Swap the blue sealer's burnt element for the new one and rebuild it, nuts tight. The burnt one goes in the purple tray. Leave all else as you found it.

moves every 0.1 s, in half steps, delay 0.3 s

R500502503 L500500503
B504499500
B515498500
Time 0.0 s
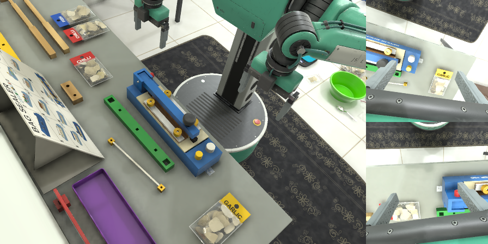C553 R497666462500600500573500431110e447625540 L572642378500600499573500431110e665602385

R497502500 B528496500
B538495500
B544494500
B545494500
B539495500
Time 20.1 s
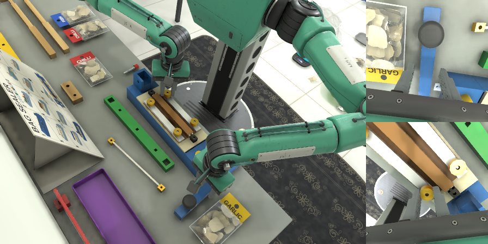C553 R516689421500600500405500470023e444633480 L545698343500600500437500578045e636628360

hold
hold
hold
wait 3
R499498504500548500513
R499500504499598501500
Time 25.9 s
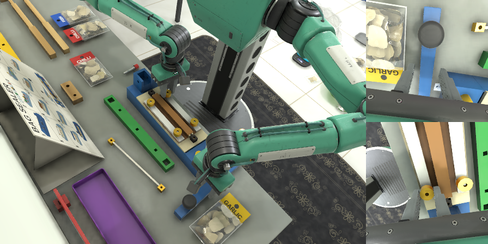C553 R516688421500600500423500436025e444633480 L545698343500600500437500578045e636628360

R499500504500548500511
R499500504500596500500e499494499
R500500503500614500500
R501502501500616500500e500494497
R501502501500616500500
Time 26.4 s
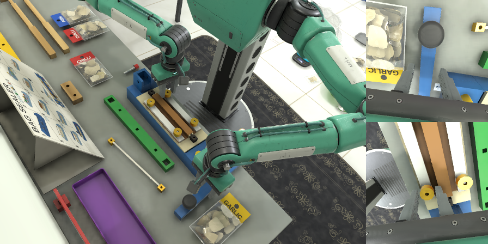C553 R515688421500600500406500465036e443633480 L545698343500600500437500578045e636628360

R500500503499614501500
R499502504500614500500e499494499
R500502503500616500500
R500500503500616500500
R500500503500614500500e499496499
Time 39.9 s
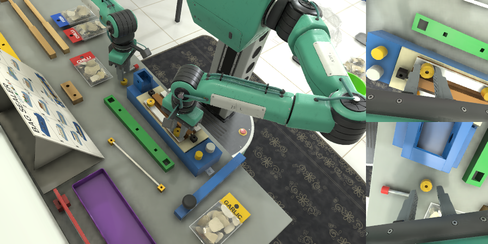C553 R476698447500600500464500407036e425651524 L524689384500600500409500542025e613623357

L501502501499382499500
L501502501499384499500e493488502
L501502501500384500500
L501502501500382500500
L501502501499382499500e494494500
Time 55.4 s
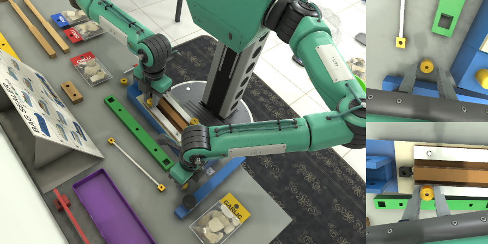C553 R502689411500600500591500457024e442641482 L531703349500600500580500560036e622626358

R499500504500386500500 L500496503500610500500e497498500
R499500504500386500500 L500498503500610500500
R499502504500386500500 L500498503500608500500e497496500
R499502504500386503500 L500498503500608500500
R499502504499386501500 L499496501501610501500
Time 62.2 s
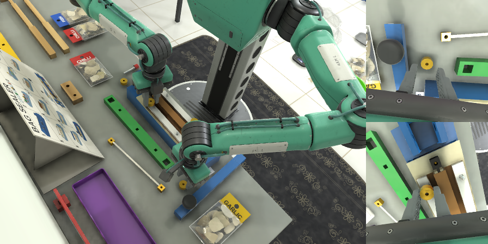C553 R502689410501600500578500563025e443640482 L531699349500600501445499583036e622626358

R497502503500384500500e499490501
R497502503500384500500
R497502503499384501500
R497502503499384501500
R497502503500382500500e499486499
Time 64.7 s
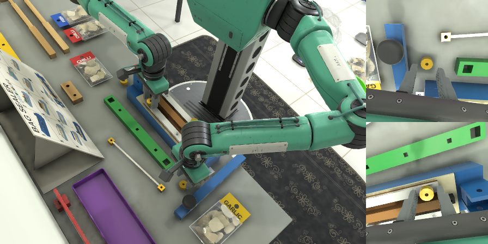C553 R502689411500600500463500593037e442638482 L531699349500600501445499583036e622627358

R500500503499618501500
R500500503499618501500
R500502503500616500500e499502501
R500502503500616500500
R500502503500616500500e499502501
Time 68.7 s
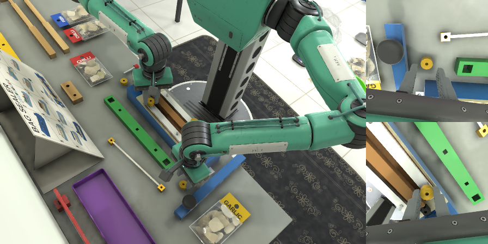C553 R502688411500600500409500459023e442636482 L531699349500600501445499583036e622626358

R499502501500500500500
hold
hold
R500502503499550501513
R500502503499600501500
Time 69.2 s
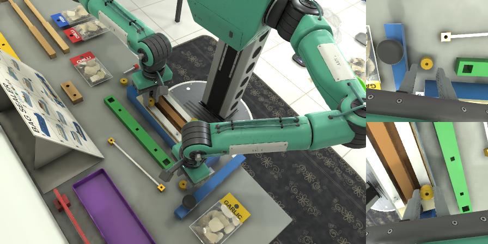C553 R502688411500600500414500449023e442636482 L531699349500600501445499583036e622626358

R500502503500616500500
R500500503500616500500e500500500
R500500503500614500500
R500500503500614500500e499500501
R500502503500616500500
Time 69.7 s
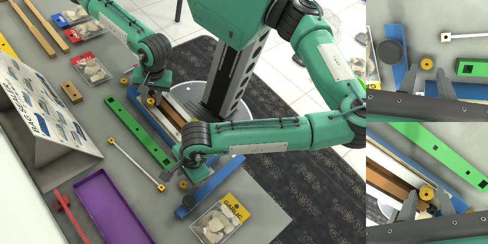C553 R502689411500600500404500529036e443638482 L531699349500600501445499583036e622626358

R501500501499616501500
R501500501499616501500e500500500
R500502503500616500500
R499502504500614500500
R500502503500614500500e499502501
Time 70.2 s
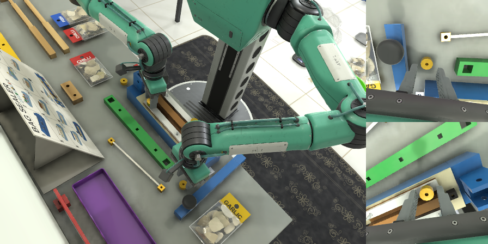C553 R502688411500600500483500598036e443639482 L531699349500600501445499583036e622626358

R499500501500616500500
R499500501500616500500
R501502501500614500500e501502499
R501502501499614501500
R500500503499616501500
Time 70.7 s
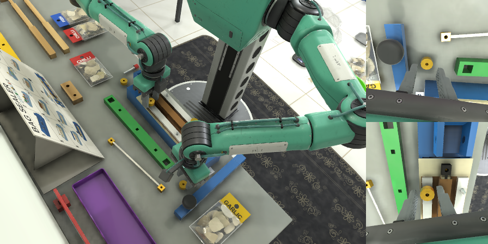C553 R502688411500600500580500559036e443642482 L531699349500600501445499583036e622626358

R500500503499616499500
R500502503499616499500e501502499
R500502503500600500464
R500500503500516500500
R500500503500430500500
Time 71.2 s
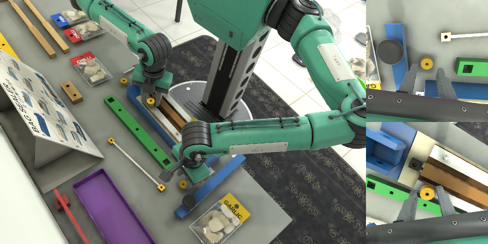C553 R502689411500600500589500455036e443644482 L531699349500600501445499583036e622626358

R500500503500392500500
R499500504500384500500
R499500504500384500500e500482497
R499500504500384500500
R499500504500384500500
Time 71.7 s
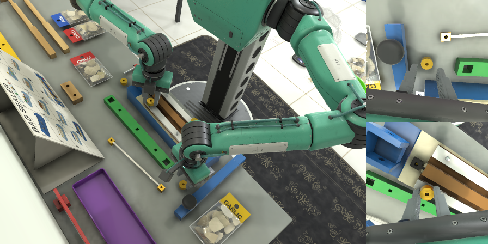C553 R502688411500600500600500504024e443643482 L531699349500600501445499583036e622626358

R499500504500384500500
R499500504501386501500e501482496
R499500504501386501500
R499500504500384500500
R499500504500384500500
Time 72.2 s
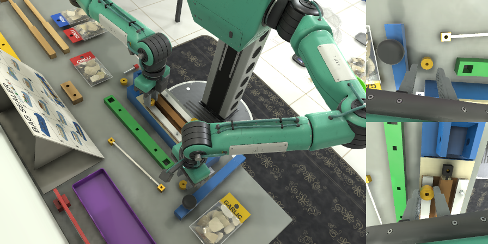C553 R502688410500600500541500591024e443640482 L531699349500600501445499583036e622626358

R499500504501384501500
R499500504501384501500e501482496
R499500504500384500500
R499500504501384501500
R499500504501386501500
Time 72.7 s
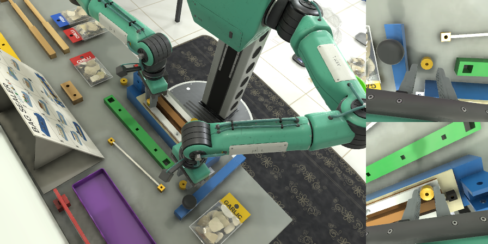C553 R502688411500600500436500577024e442638482 L531699349500600501445499583036e622627358

R499500504500386500500e500488500
R499500504500384500500
R499500504500392500500
R500500503500434500500
R499496501500478500500
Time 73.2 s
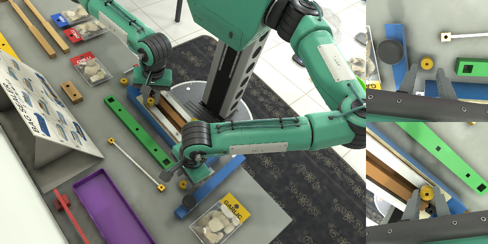C553 R502688411500600500403500477024e442636482 L531699349500600501445499583036e622626358

R500496503
R500498503
hold
hold
R500488503 L502470507499510501500
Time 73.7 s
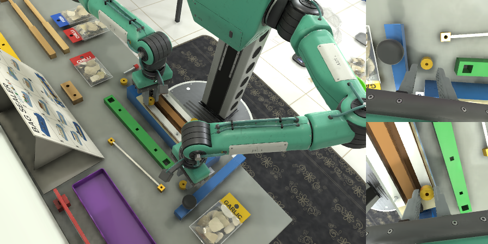C553 R502687411500600500413500450024e442636482 L531699349500600501445499583036e622626358

R496474502500502500500 L502438518499518501500
R480464495500512500500 L506420546500526500500
R458464486500524500500 L509422576500532500500
R430474476500536500500e489476512 L513444601500534500500e509468505
R409488466499544501500e489482515 L518472619501534499500
R399502462499546501500e491496513 L519494628501536499500
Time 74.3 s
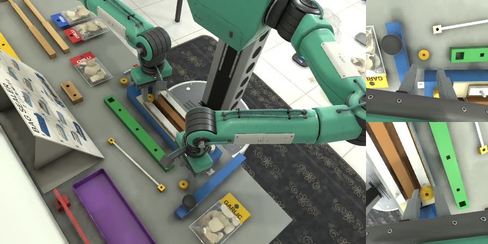C553 R499681409500600500410500456024e441633483 L532685356499600500459500591036e626621358

R401518464499546501500e496502504 L519508625500534500500
R414546467499548501500 L515526603501530499500
R429572474499548501500 L512538576501524499500
R454590482499544501500 L506546544
R477594493499540501500 L502542515
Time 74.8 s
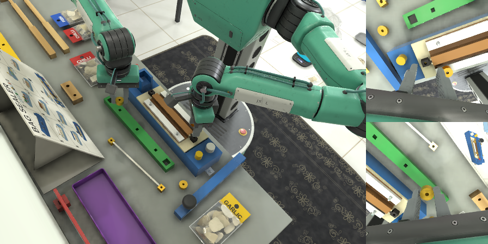C553 R474681399500600500400500497024e439633486 L536681388499600499490500600036e624618358

R493580499499528501500 L502526504500502500500
R500558503499514501500e504520498 L500510503500502500500
R500534503500506500500 L500502503
R501518501
R501508501
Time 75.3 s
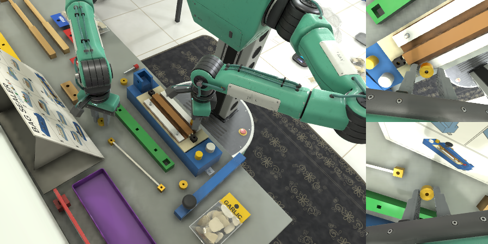C553 R465703396500600501405500531024e441644486 L538690395500600500499500600036e622622358

hold
hold
R500502503500500500512 L499500501500452500464
L499500501500404500500e500496500
L499500501500390500500
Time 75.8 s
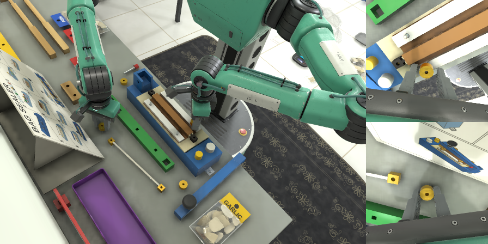C553 R465707396500600501406500533024e441645485 L538690395500600500499500600036e622622358

R500496503 L500500503499390499500e497492500
R500480503 L500500503499388499500
R500466503497506500500 L500500503499388499500
R500474503497538500500 L500500503499388499500e497490500
R500490503500574500500 L500500503499388499500
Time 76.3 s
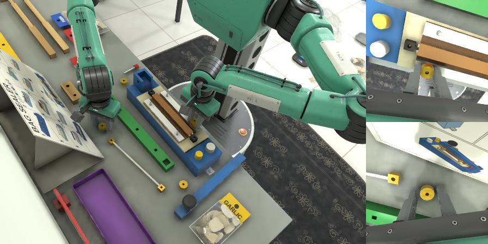C553 R465705396500600501406500533036e441644485 L537690395500600501415499553023e622622358

R500496503500590500500 L500500503499388499500
R501496501500592500500e503498497 L500500503499390499500e494494500
R500494503500592500500 L500500503500390497500
R500494503500592500500 L500500503500388497500
R500496503499592499500e501500499 L500500503500388497500e493492502
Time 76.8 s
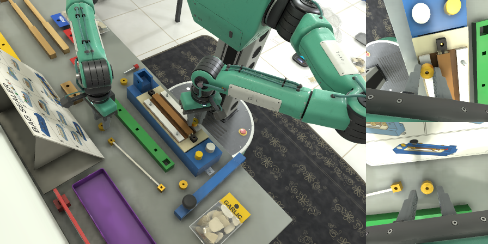C553 R465701396500600500445500583036e440644486 L537690395499600500413499451023e622621358

R499496501497592500500 L500500503500388497500
R499494501500592500500 L500500503499388499500
R501496501500592500500e504498496 L500500503499388499500e493492502
R500496503500592500500 L500500503499388499500
R499496504500586500500 L500500503499390499500
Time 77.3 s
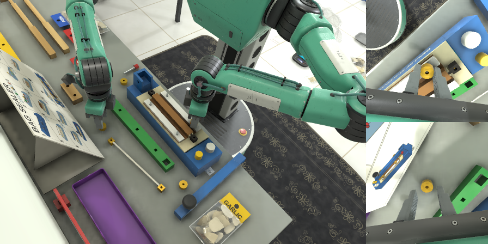C553 R465699396500600500530500596036e440645486 L537690395500600500501500400023e622621358

R500498503500554500500 L500500503499390499500e497494500
L500500503499388499500
L500500503499388499500e497492500
L500500503499388499500
L500500503499388499500e497492500
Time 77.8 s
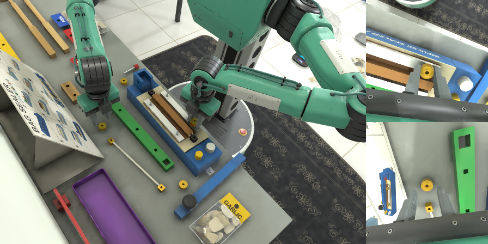C553 R465698396500600500578500563036e441645486 L537690395500600500588500453023e622620358

L500500503499388499500
L500500503500390497500
L500500503500398497500e494492500
L500500503500436497500
L500500503500478497500
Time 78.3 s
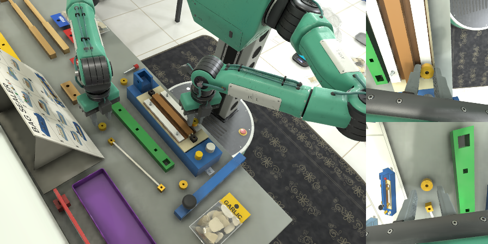C553 R465698396500600501578500563036e441645486 L537690395499600500584500554023e622620358

hold
L500500503500500500500
hold
L500500503500508500513
L500500503500550500500
L500500503500594500500e497498500
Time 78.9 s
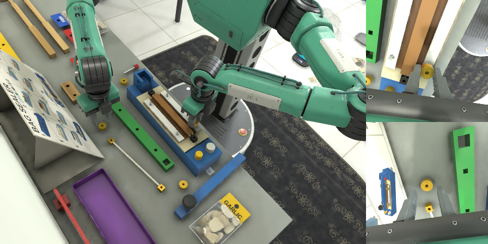C553 R465698396500600501578499563036e441645486 L537690395500600500565500576023e622619358

L500502503500612500500
L500502503500616500500e497498500
L501502501500616500500
L500500503500616500500
L500502503501616499500e499498499
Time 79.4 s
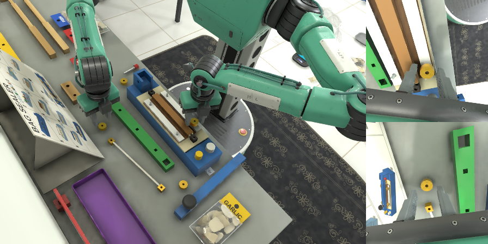C553 R465698396500600501578499563036e441645486 L537690395500600500600500493036e621619358

L499502501500618500500
L499500501500618500500e497494500
L501500501500616500500
L500500503501616501500
L500502503500616500500e497498500
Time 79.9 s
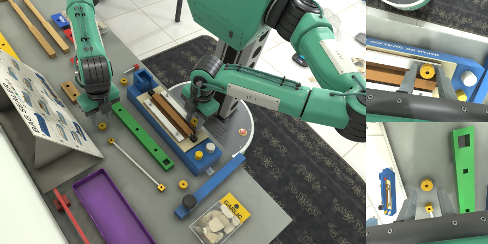C553 R465698396500600501578500563036e441645486 L537690395500600500547500412036e621620358

L500500503500616500500
L500500503500618500500
L500502503500616500500e497496500
L500502503501616501500
L500500503501616501500
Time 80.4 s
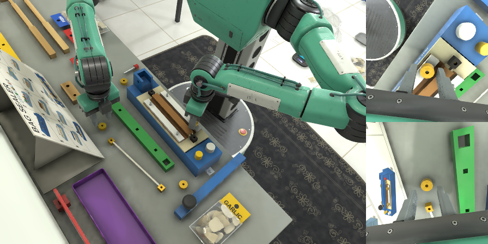C553 R465698396500600501578500563036e441645486 L537689395500600500441500419036e622621358

L501500501500616500500e500496500
L501502501500618500500
L499502501500618500500
L499502501501616501500e500496500
L500500503501616501500
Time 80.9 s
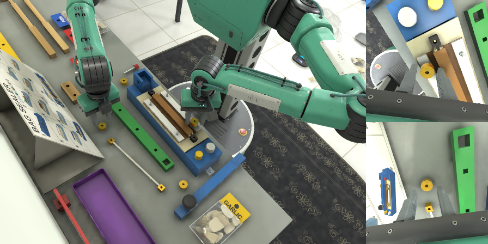C553 R465698396500600501578499563036e441645486 L537690395500600500402500518036e622621358

L500500503499616501500
L500502503500600500464e499498499
L500502503500518500500
L500500503500430500500
L500500503500390500500e499494501
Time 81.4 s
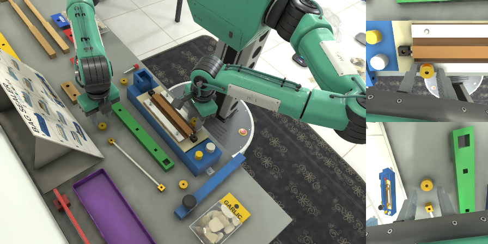C553 R465698396500600501578500563036e441645486 L537690395500600500468500595027e622622358

L500500503499382499500
L500500503499382499500
L500500503499384499500e497492500
L500500503499384499500
L500500503499382499500
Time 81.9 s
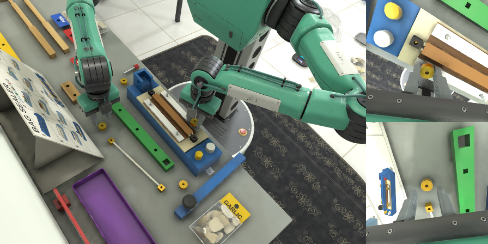C553 R465698396500600501578499563036e441645486 L537690395500600501405500532024e622622358

L500500503499382499500e497492500
L500500503499384499500
L500500503499384499500
L500500503499384499500e494492500
L500500503499384499500
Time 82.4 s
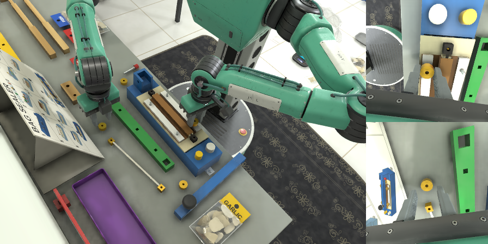C553 R465698396500600501578499563036e441645486 L537690395499600500430499429024e622621358

L500500503499382499500e494492500
L500500503500382500500
L500500503500384500500e496496502
L500500503499384499500
L500500503499384499500e497494500
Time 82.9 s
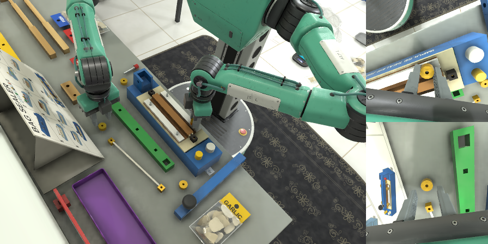C553 R465698396500600501578500563036e441645486 L537690395500600500534500406024e622620358

L500500503499384499500
L500500503499382499500e493490502
L500500503499382499500
L500500503499384499500
L500500503500384497500e494494500
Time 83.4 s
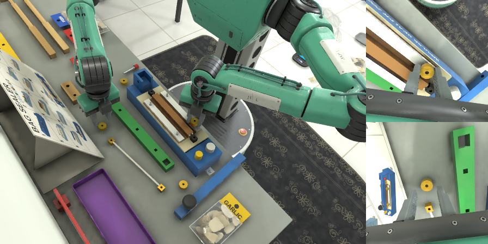C553 R465698396500600501578499563036e441645486 L537689395500600500599500489024e622619358

L500500503500392497500
L500500503500432500500
L500500503500476500500
hold
hold
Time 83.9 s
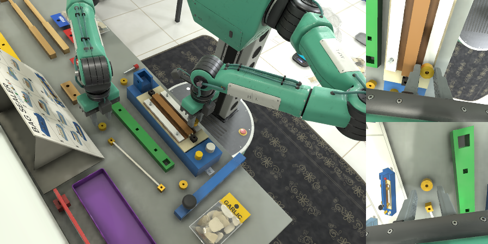C553 R465698396500600501578500563036e441645486 L537689395500600500566500575024e622619358

L500500503500550500512e496492502
L500500503500600500500
L500500503500616500500
L500500503500616500500e497498500
L500502503501616499500
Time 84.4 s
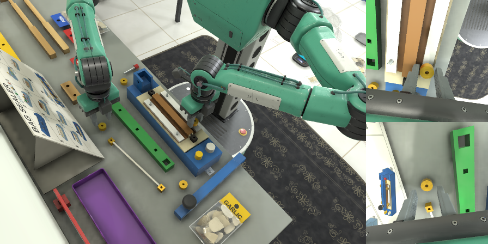C553 R465698396500600501578499563036e441645486 L537689395500600500588500547036e621619358

L500502503501616499500e499500499
L500502503501618501500
L500500503501618501500e500498500
L501500501500616500500
L499500501500616500500e497494500
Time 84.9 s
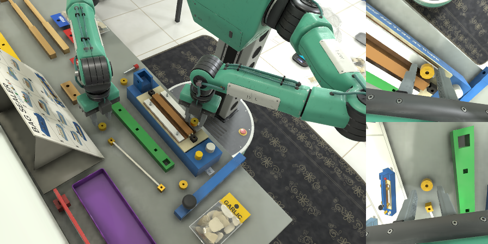C553 R465698396500600501578500563036e441645486 L537689395500600500581500441036e622620358

L499502501500616500500
L499500501500616500500
L500502503501616501500e500498500
L500502503501616501500
L500500503500618500500
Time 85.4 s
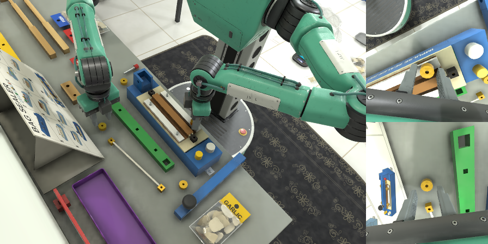C553 R465698396500600501578499563036e441645486 L537689395500600500482500402036e621621358

L500500503500618500500e497496500
L500502503501616501500
L500502503500616503500
L501500501499616501500e500498500
L501500501500616500500
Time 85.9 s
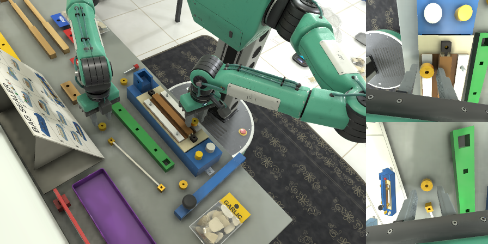C553 R465698396500600501578499563036e441645486 L537689395500600501404500473036e622621358

L500502503500616500500e497498500
L500502503500616500500
L499500501501618501500e496496502
L500500503501602501464
L500500503500518500500
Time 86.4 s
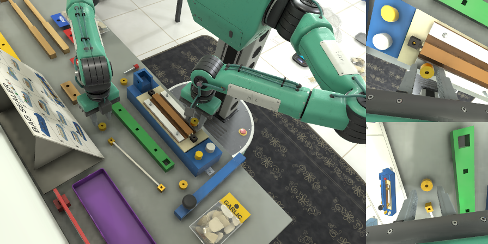C553 R465698396500600501578499563036e441645486 L537689395500600500433500575036e622622358

L500502503499428499500e494494500
L500502503499390499500
L500502503500384500500
L500502503499382501500e499494501
L500502503499382499500
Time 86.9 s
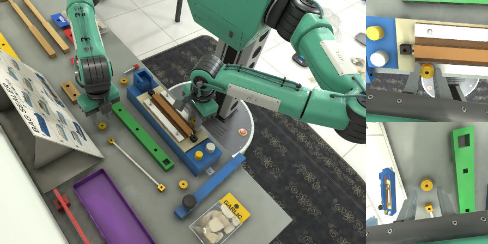C553 R465698396500600501578500563036e441645486 L537689395500600500429500570024e622621358

L500502503499384499500
L500502503499384499500e497492500
L500502503499382499500
L500502503499382499500
L500502503499384499500e494494500
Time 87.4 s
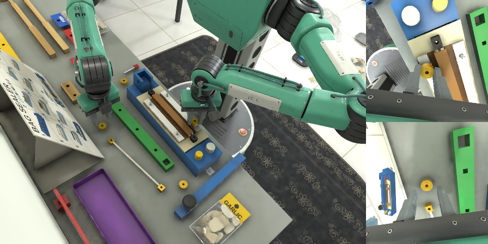C553 R465698396500600501578499563036e441645486 L537689395499600500406499466023e622621358

L500502503499384499500
L500502503500384497500e494490500
L500502503499384499500
L500502503499382499500
L500502503500382500500e500496500
